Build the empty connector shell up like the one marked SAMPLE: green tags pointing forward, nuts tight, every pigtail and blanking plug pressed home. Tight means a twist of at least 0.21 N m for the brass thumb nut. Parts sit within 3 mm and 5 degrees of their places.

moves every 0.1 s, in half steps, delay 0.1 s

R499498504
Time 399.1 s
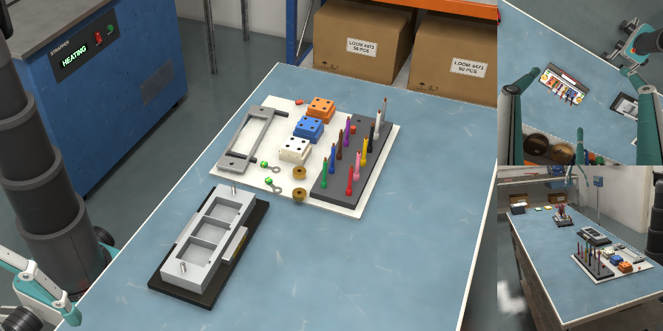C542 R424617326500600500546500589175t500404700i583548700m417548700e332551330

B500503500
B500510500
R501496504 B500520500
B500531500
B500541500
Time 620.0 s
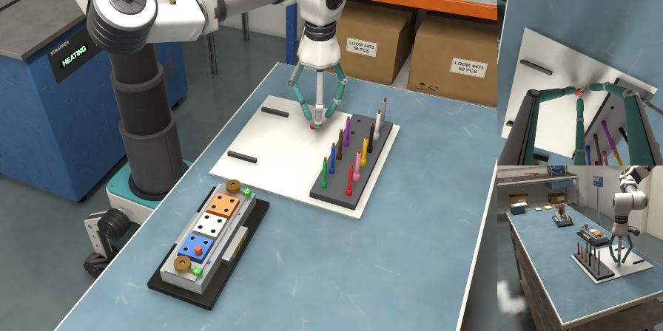C542 R528677486500600500584500446029t500483700i525514700m485509700e444594450

hold
R498510501498494501500
R497522503498488501500
R497526503498488501500
R499518504500492500500
R500508502
hold
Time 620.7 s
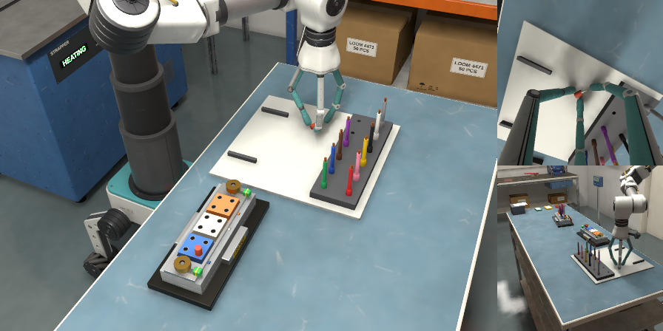C542 R527681486500600499587500451029t500483700i525514700m485509700e444594452

hold
Rt500507499i501500500m506496499
Rt500511497m510494497
Ri502501500m510494497
Rt500506497m509494496
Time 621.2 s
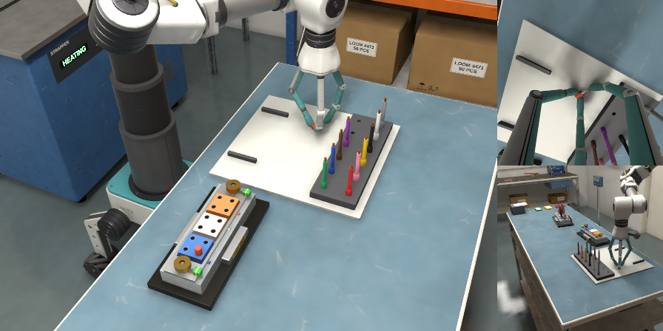C542 R528681486500600500588500452021t500489699i525514699m490507699e444594452

R497500503
Ri502502501m507492496
Ri502502502m505492498
hold
Ri501501502
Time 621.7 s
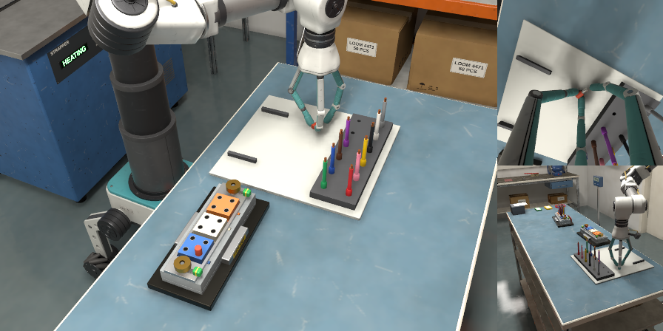C542 R527681486500600500588500452021t500490698i525515700m491508699e444594451

hold
hold
R500482502500506500500
R498462501500518500500
R500446500500540500500i500499498
R499448498500558500500i499499498
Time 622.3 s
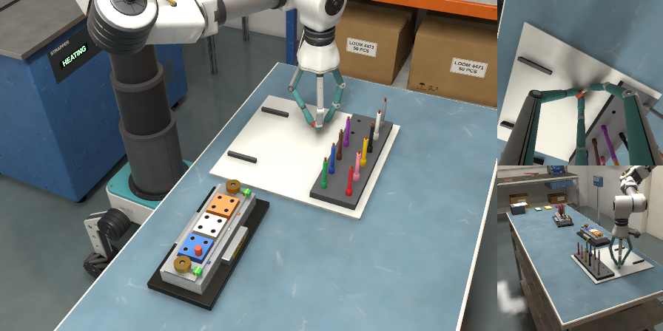C542 R527679486500600500586500449022t500490698i526515701m491508699e443594451

R497476495500554502500
R497506497500536502500e497506505
R498534500
R500544500
R500538502
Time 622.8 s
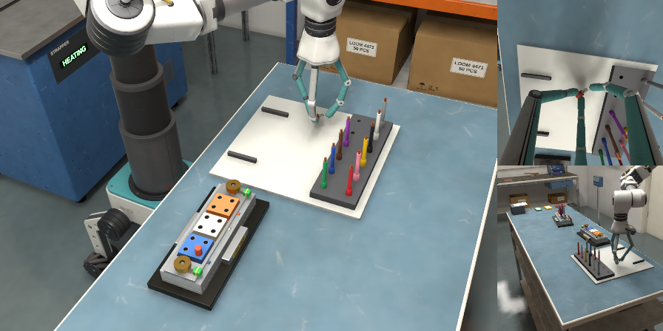C542 R527675485500600500566500425021t500490698i525514699m491508699e443595451

R500522502499500498500
R499510504
hold
hold
R500498502
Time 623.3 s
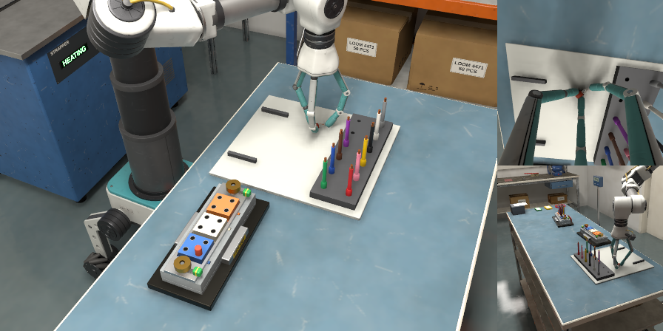C542 R527681485500600500566500425021t500490698i524514699m491508699e442597453

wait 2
Rt500502499m503496499
Rt500499500m500500501
Ri501501500m499500500
Rt500499500i502501500m498501500
Rt500498500i503501500m498501499
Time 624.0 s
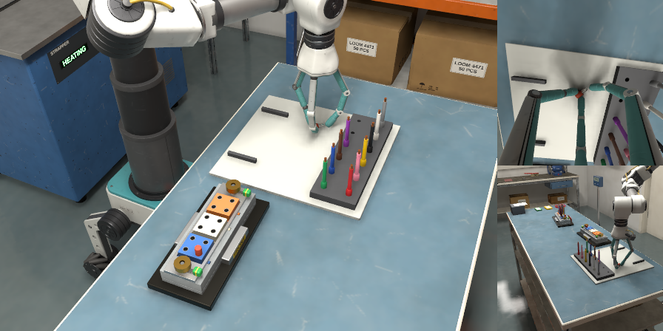C542 R527681485500600500566500425023t500488698i525515699m490509699e442597453

Ri501500500m498501500
Ri499500500
hold
hold
Ri498499500
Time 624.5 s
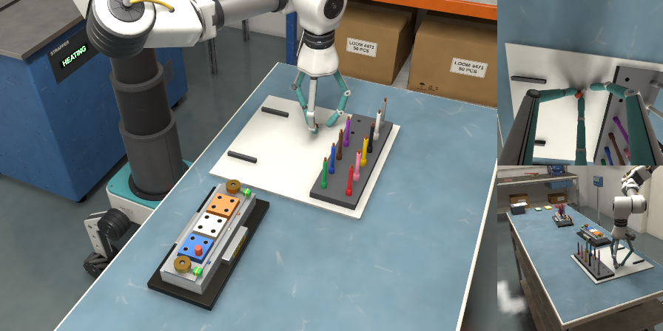C542 R527681485500600500566500425026t500486698i526515699m489510699e442597453

Ri497498500
Ri497498500
Ri497498500
Ri496498500
Rt500497502m497499501
Ri497498501
Rt500498501i497498500m497499500
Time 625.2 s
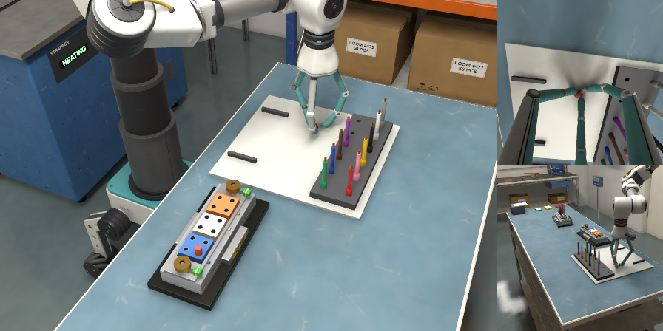C542 R527681485500600500566500425022t500485698i520512699m488509699e442597453

Ri496497500
Rt500503499i497498499m503498499
Rt500499500i498499500m499500500
R500488502t500499500m499501500
R500470502
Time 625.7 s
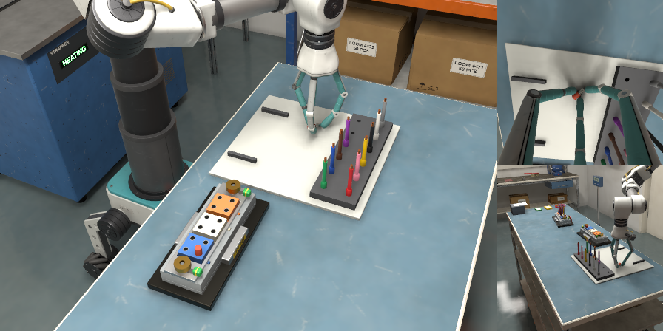C542 R527681485500600500566500425019t500484699i515509699m487507699e442597453

R500452502500492500500
R499444504500478500500
R499456504500472502500
R501480504500478502500
R501506502
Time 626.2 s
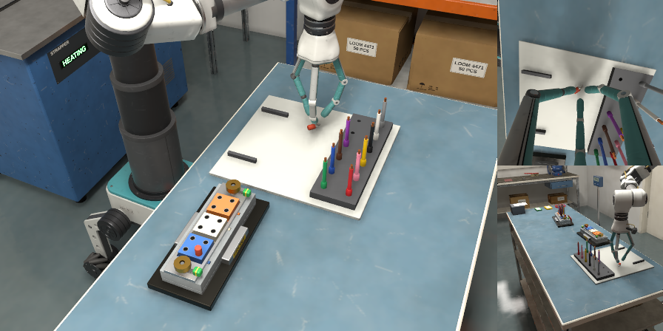C542 R527673485501600500573499431021t500483699i515509699m485509699e443594450

R499522504
R500524502
R499518504
R500510502
R500504502
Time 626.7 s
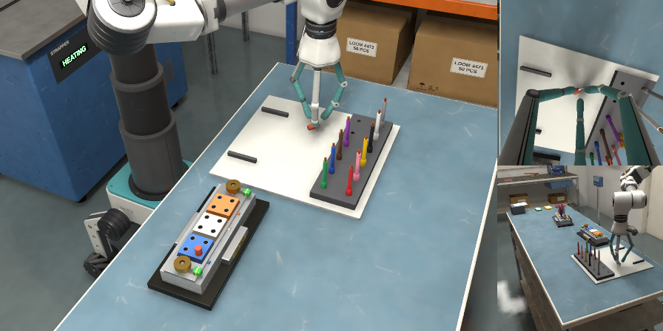C542 R527676485499600500576500435021t500483699i515509699m485509699e443595451

R500502502
hold
hold
hold
R497476503500496500500e501486488
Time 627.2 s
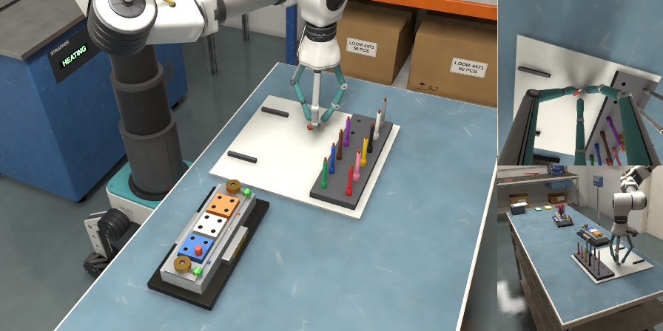C542 R527677485500600500576500435021t500483699i515509699m485509699e443595452

R495458503500494500500
R493460502500492498500
R489482502500492500500
R491510502
R495526503
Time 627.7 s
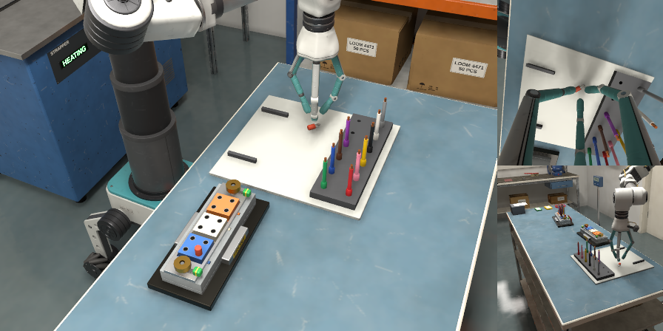C542 R526672485500600500579500438021t500483699i515509699m485509699e443593449

R497528503
R499518504
R498508501
R500504502
hold
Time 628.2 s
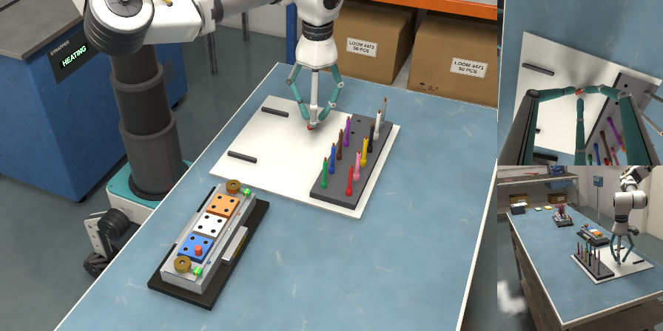C542 R526677486500600500579500439021t500483699i515509699m485509699e442594450

hold
hold
Ri506503500
hold
Ri506504500
Ri506503500
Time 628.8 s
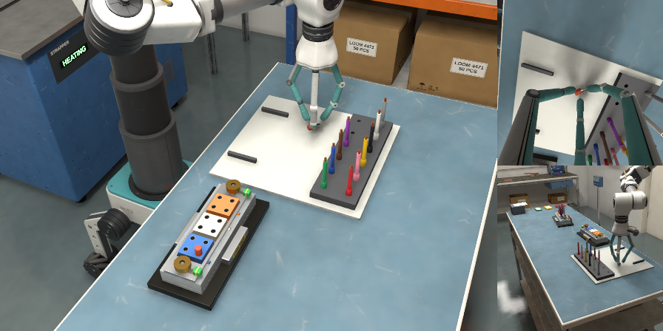C542 R526677486500600500579500439025t500483699i520512699m485509699e442594450

Ri504502500
hold
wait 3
R497510503
R497520503
R497524503
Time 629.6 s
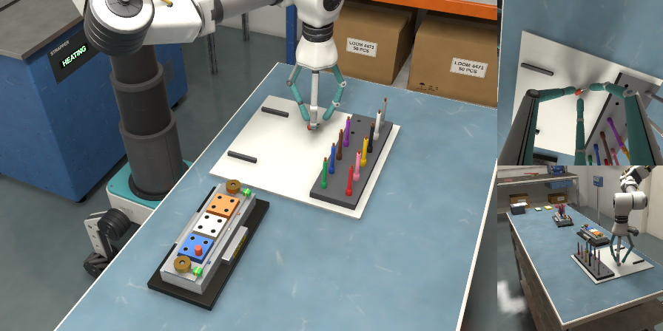C542 R526679486500600500579500439029t500483699i525514699m485509699e442595451

R500518502
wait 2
Ri501501500
hold
Ri501502501
Rt500505501m505496500
Rt500511497i502502502m510494497
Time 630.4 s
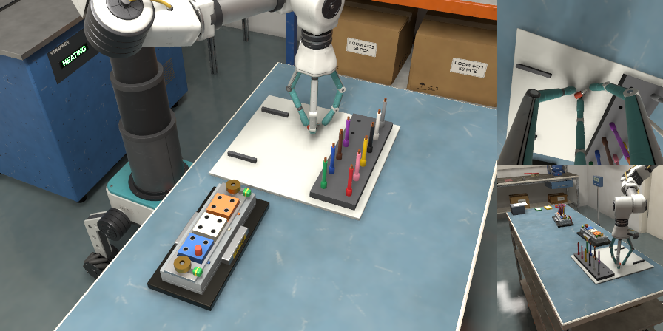C542 R526681486500600500579500439028t500483699i525514699m486509699e442596452

Rt500511496m510494496
Rt500509497i502501501m509494496
Rm508491496
Ri502501500m507491497
Rm506491497
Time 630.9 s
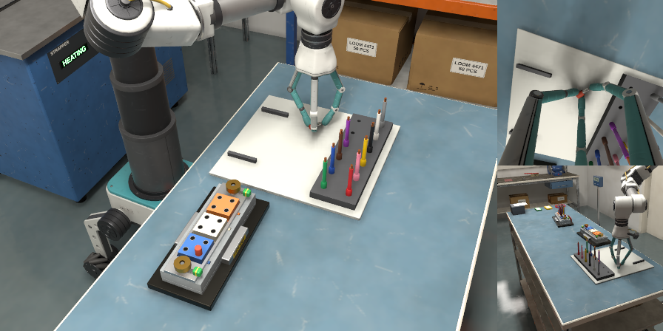C542 R526681486500600500579500439020t500490698i525514700m492508698e442596451

Ri503502499
hold
hold
Ri499500501
Ri496498502
hold
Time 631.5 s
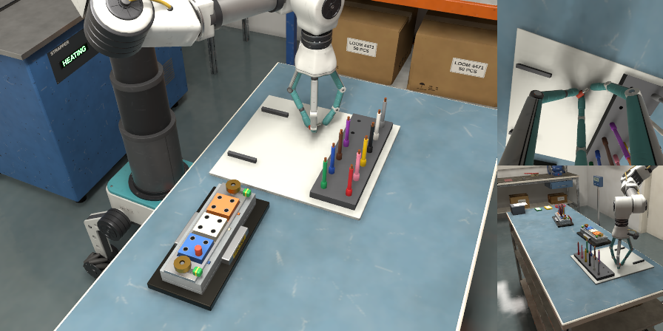C542 R526681486500600500579500439021t500490698i526515699m492508698e442596452

Ri496498501
R498498501500502500500
R498480501500506500500i498498499
R498460500500512500500
R504444501500524500500i502501499
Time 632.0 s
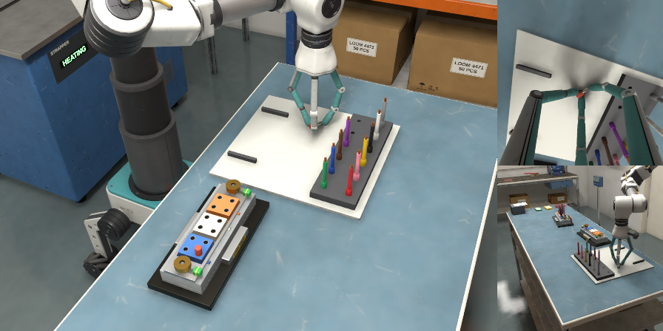C542 R526680486500600500578500438019t500490698i523513700m492508698e442596451

R506448499500534500500i504503499
R508480502500528502500i503502500
R506516501500516502500i501500500e504504507
R501540502i499499500e502508509
R500544502
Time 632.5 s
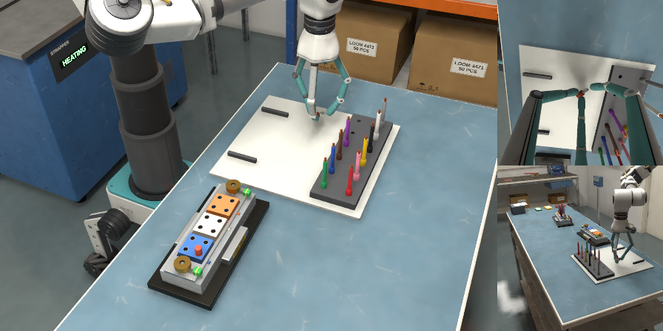C542 R527674485500600500566500425021t500490698i526515699m492508698e442595451

R499532504
R499518504499500498500
R500508502
R500504502
hold
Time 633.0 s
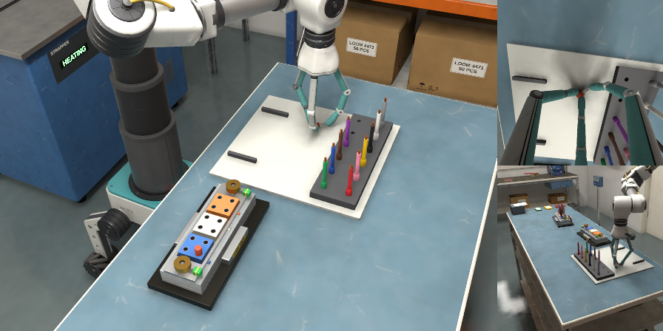C542 R527681485500600500566500425021t500490698i525514699m492508698e442597453

hold
hold
Rt500505499m504493498
Rt500502499m502498499
Rt500499500i501500500m499500500
Rt500499500i502501500m499500500
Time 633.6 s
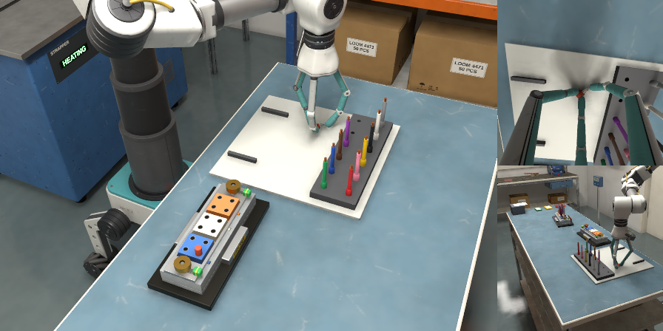C542 R527681485500600500566500425021t500490698i525514699m492509698e442597453

Rt500498500m498500500
Rt500498500i503502500m498501500
Rt500498500i501501500
Rt500495500i499500500m495502500
Rt500493500i497499500m494501500
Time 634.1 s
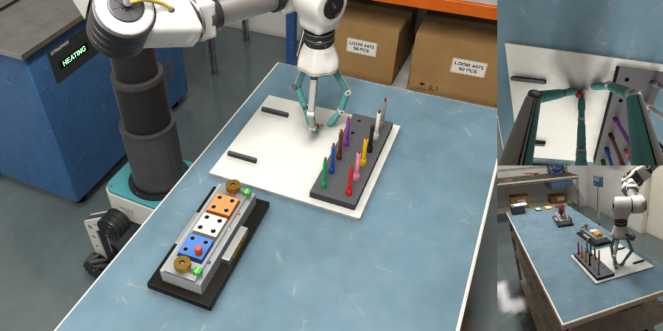C542 R527681485500600500566500425027t500487699i528516699m489510698e442597453

Rt500494501i497498500m494500501
Ri497498500
Ri497498501
Rt500499500i499500500
Ri496498500m499500500
Rt500502500i495497500m502499500
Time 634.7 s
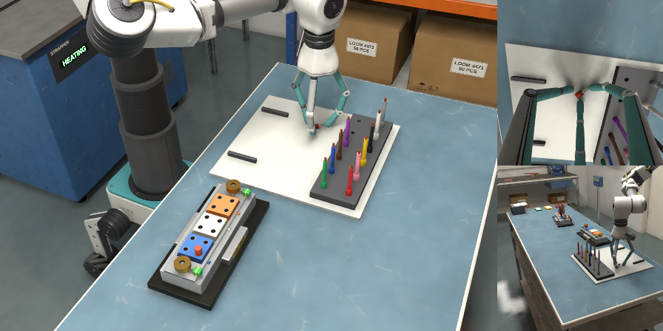C542 R527681485501600500566500425033t500479699i523513699m482511699e442597453

Rt500504500m503498500
Ri496497500m503498500
Rt500502500i495497500
Rt500503499i496498499m504498499
Rt500509497i488493496m512493496
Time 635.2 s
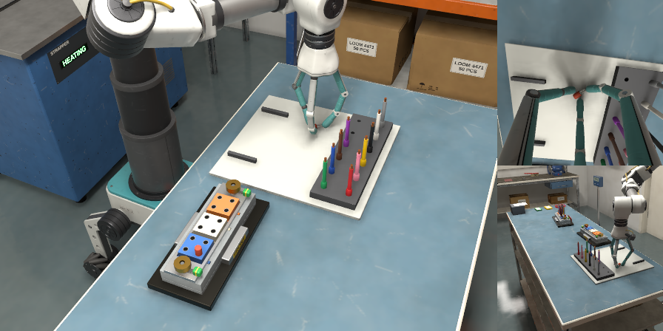C542 R527681485501600500566499425023t500483699i517510700m485508699e442597453

R498496501t500499500i498499500m499500500
R500480502
R500460502500498500500t500496502m495503502
R501446504500490500500t500499501
R501444504500480502500
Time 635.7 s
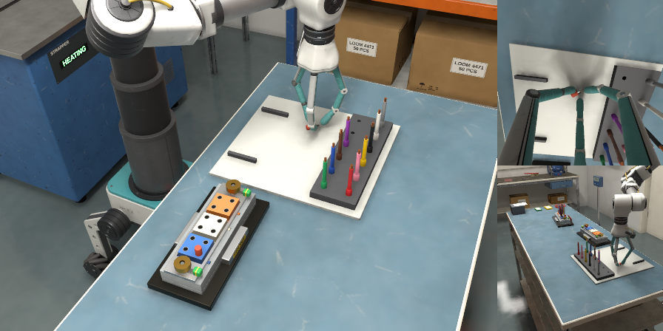C542 R527677485501600500566499425021t500482700i514508699m485508700e442596452

R503466505500480502500m501500500
R503492503
R501518502
R500526502
R500522502
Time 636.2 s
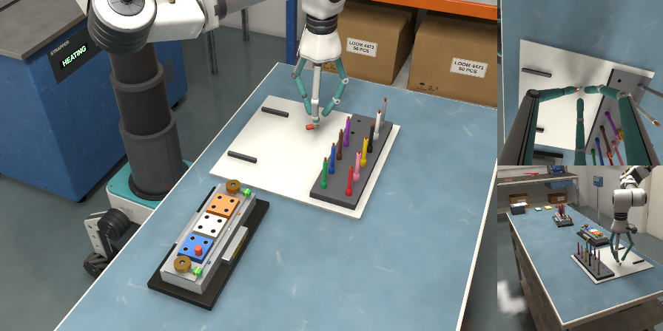C542 R528674485500600500573500432021t500483700i514508699m485509700e443594451

R499514504
hold
R499502504
hold
R500500502
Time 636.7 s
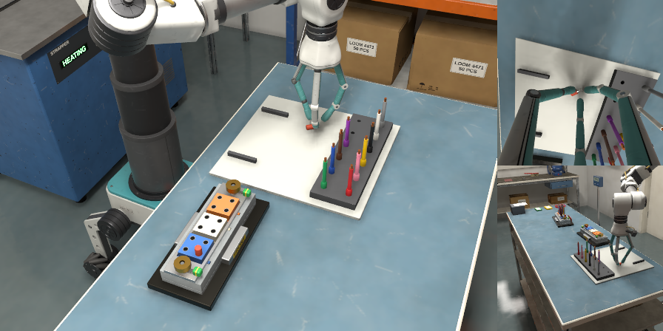C542 R528677486500600500573500432021t500483700i514508699m485509700e443595452

hold
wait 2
R499486504500492498500
R497478503501482496500
R498476501500462492500e488480472
R494484501501442488500e482476465
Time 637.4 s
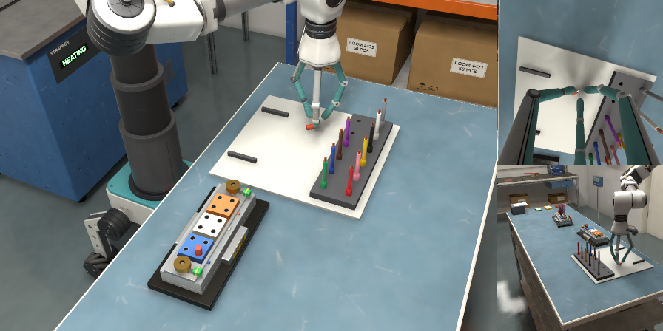C542 R528675486501600500577499437021t500483700i514508699m485509700e443595451

R494490501499426485500
R494494501498420483500
R496494501496418483500
R496494501494418482500
R495494503492418482500
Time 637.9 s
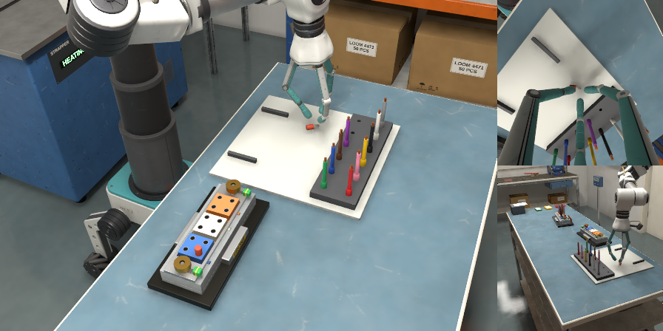C542 R528673486512599502598488486021t500483700i514508699m485509700e438590444

R493494502490420481500
R494494501488420481500
R494494501486420480500e475472467
R494494501484420480500
R494496501482420479500
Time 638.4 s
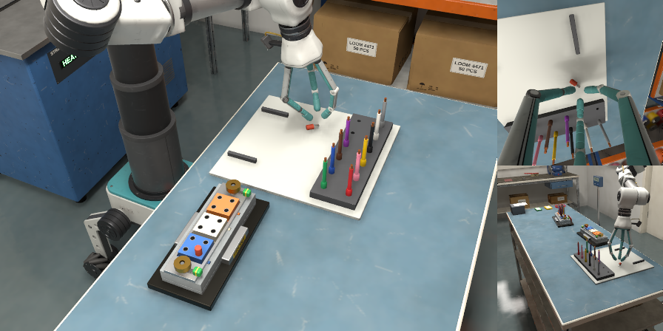C542 R528672485524597505586476545021t500483700i514508699m485509700e433586438

R493496502480422479500
R494496501479422478500
R493496502477424478500
R494494501475424477500
R493494502473424477500
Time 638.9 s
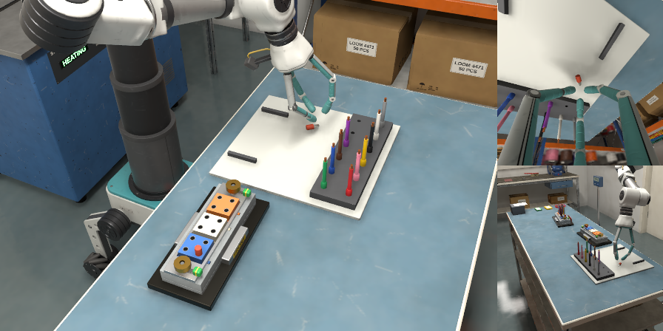C542 R527672485536593508543477587021t500483700i514508699m486509700e428581433

R492496500471426476500e479472478
R491498502471426476500
R491496502469428476500
R493496502467428475500
R491498502463428474500
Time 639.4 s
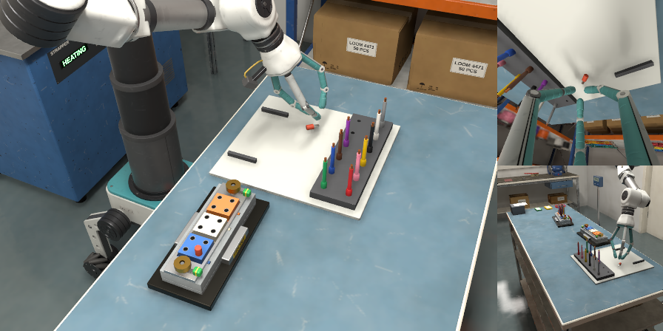C542 R526671485548587511482498598021t500483700i514508699m486509700e423576428

R492498500461430474500
R491498502461432474500
R492498500459432474500
R492498500457434475500
R494498501455434473500
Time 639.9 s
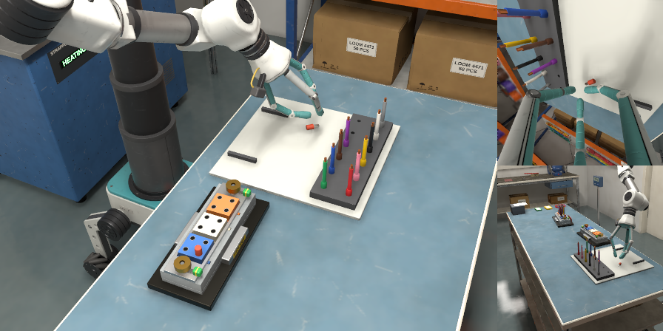C542 R526670485557581512442529577021t500483700i514508699m486509700e420573426

R493500502455436473500
R491502502453438472500
R491502502451438472500
R493502502449440471500
R493504502449442473500
